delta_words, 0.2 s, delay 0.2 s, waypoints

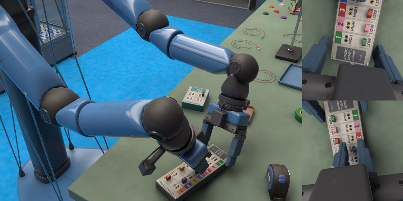R 102 533 498, 38 87 32, 63 1 -77, 20. L 160 565 563, -25 90 -37, -63 14 76, 82. Camera 592, -1 58 82, 100 1 0

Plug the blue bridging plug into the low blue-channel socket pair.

R up 1 cw 1 L right 0 tipright 1 close 40
